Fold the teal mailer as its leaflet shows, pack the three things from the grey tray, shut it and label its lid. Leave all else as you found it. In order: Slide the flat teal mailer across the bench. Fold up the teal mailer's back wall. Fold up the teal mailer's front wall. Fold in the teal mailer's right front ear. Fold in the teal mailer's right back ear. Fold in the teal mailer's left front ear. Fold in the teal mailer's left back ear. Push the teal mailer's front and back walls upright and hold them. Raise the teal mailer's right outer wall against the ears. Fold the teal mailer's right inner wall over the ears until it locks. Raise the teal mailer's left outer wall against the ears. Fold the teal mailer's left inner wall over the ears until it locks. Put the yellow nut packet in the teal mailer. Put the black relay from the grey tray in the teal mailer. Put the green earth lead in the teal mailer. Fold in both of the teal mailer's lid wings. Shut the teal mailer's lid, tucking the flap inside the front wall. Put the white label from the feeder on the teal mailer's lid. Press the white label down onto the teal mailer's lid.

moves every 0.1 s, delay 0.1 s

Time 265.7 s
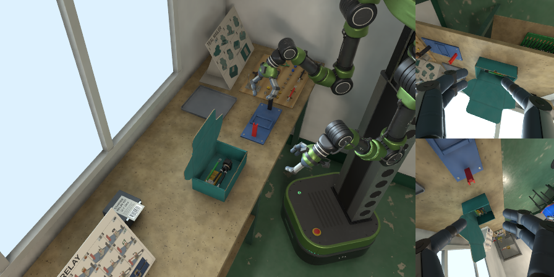C548 R560799584479579442576475440060t500461637i512538638m488537638e655800611 L580798490458579545455524414059t500538646i512463646m488462647e678800504

B500502498
B501508494
B503516487
B505525479
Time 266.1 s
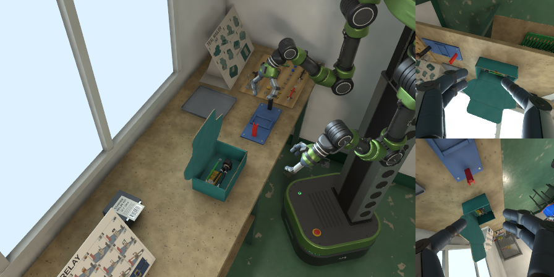C548 R561799584479579442575475439060t500461637i512538638m488537638e656800610 L580798490458579545454524415059t500538646i512463646m488462647e677800503

B507534471
B509541465
L501500497 B510548460
B512553455
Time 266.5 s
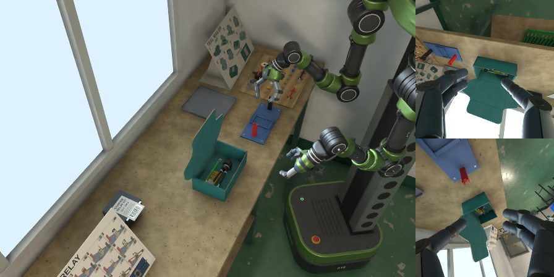C548 R563798578474579444569475432060t500461637i512538638m488537638e660800598 L573798483463579549446524419059t500538646i512463646m488462647e673800490

B513558451
B514562447
B515565444
B516567443
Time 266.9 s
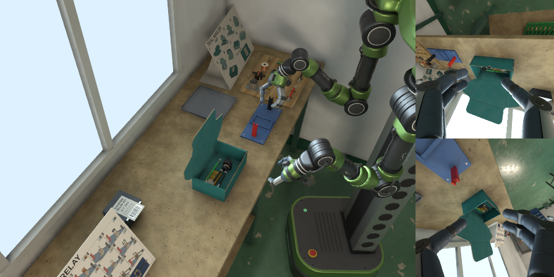C548 R566799570465579449558475423060t500461637i512538638m488537638e664800575 L562798474470579554435524428059t500538646i512463646m488462647e662800466

B516568443
B515568442
B515566443
B515563446
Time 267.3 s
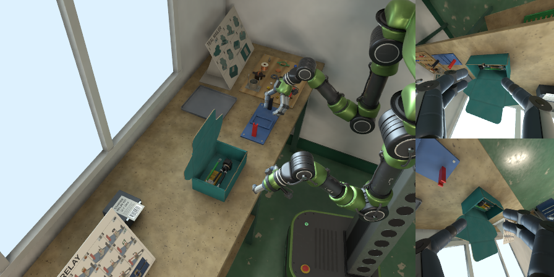C548 R568798559457579456544475414060t500461637i512538638m488537638e665800548 L547798466480579558423524441059t500538646i512463646m488462647e644800441

B514560449
B512556453
B511550458
B509543463
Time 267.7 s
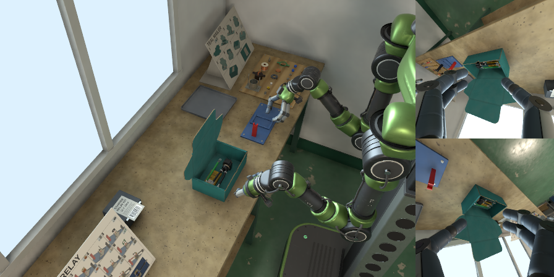C548 R568799550451579463531475408060t500461637i512538638m488537638e663800524 L533798461489579560415524453059t500538646i512463646m488462647e625800422

B507536469
B505528476
B504520483
B503512490
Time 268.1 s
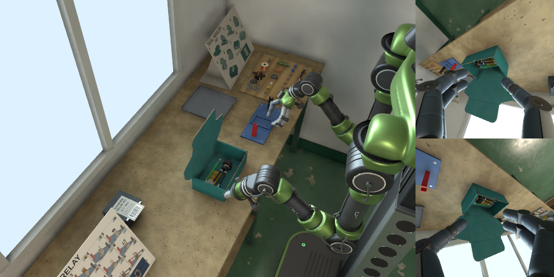C548 R567798545448579467523476406060t500461637i512538638m488537638e659800509 L525798459494579561412524460059t500538646i512463646m488462647e612800411

hold
hold
hold
hold
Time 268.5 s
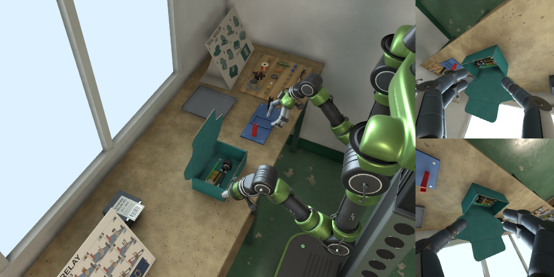C548 R567799545448579467522475406060t500461637i512538638m488537638e658800507 L524798459495579561411524461059t500538646i512463646m488462647e609800409

hold
hold
hold
hold
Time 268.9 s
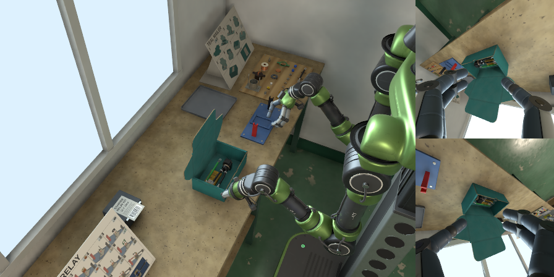C548 R567799545448579467522475406060t500461637i512538638m488537638e658800507 L524798459495579561411524461059t500538646i512463646m488462647e609800409

hold
hold
Rt500497503i500503503m500504503
Rt500486507i500514507m500513507
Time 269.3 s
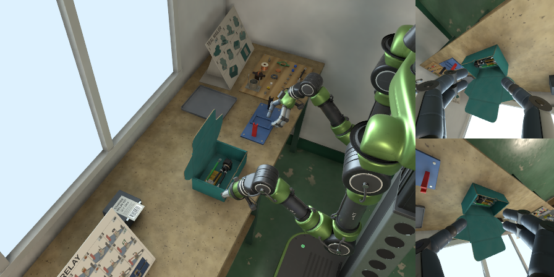C548 R567799545448579467522475406060t500461637i512538638m488538638e658800507 L524798459495579561411524461059t500538646i512463646m488462647e609800409

Rt500477509i500526509m500526509
Rt500471506i500526506m500526507
Rt500480502i500522501m500522501
Rt500490500m500512499
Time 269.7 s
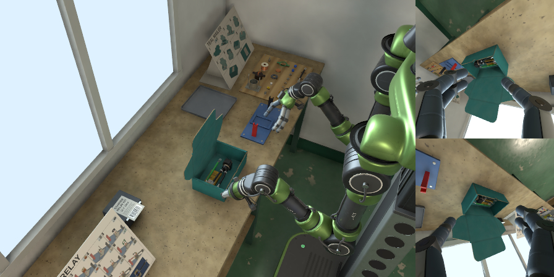C548 R567799545448579467522475406115t500433647i512566648m488566648e658800507 L524798459495579561411524461059t500538646i512463646m488462647e609800409

Rt500494499
hold
Rt500501499i500497500m500497500 L500500500
R494500502500500499500t500511499i500488500m500488500 L485501508499500498500
R486500506499500498500t500511500i500488500m500488500 L467502518498500496500
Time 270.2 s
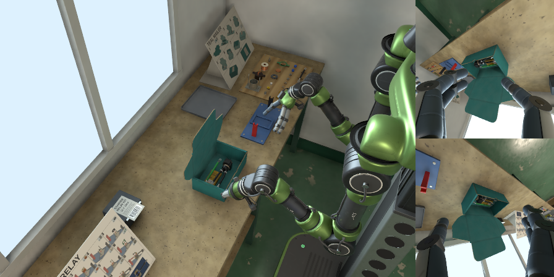C548 R567799545448579467522475406126t500426646i512573647m488573646e658800507 L524798459495579561411524461059t500538646i512463646m488462647e609800409

R479501509499500497500t500511500i500489500m500488500 L451502527497500494500
R475501511498500497500t500512500i500489500m500488500 L445503530496500492500
R475501511498500497500t500511500i500489500m500488500 L444503531496500492500
R477500511499500497500t500511500i500489500m500488500 L445502530496500493500
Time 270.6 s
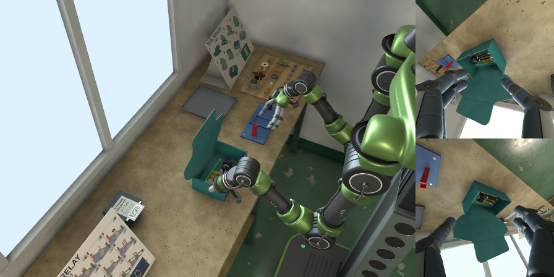C548 R561799547450580466521473406101t500440646i512558647m488557647e651800511 L510799467500581559413529461059t500538646i512463646m488462647e591799416

R478500510499500497500t500511500i500489500m500488500 L446501530496500493500
R478499509499500497500t500511500i500489500m500488500 L446501530496500493500
R477500509499500498500t500511500i500490500m500495500 L446501530496500493500
R477500510499500497500t500504500i500495500m500495500 L447502530496499493500
